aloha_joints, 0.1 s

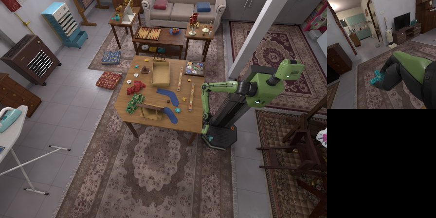R joints -38 46 110 -11 105, 379 -304 131, 47 60 -65, 79 -61 0, 15, tips 16 25 124, 16 64 125, 7 45 63, -10 43 55. Torso joints 793. Base. Camera 880 -631 1482, -47 -13 -87, -21 98 -3
[-0.655, 0.804, 1.920, -0.192, 1.830, 0.15, 0.016, 0.025, 0.124, 0.016, 0.064, 0.125, 0.007, 0.045, 0.063, -0.010, 0.043, 0.055, 0.793, 0.000, 0.000, 0.000]

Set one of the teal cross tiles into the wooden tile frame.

[-0.657, 0.803, 1.923, -0.193, 1.829, 0.00, 0.018, 0.041, 0.120, 0.018, 0.047, 0.120, 0.007, 0.046, 0.063, -0.010, 0.043, 0.055, 0.793, -0.036, 0.002, -0.099]
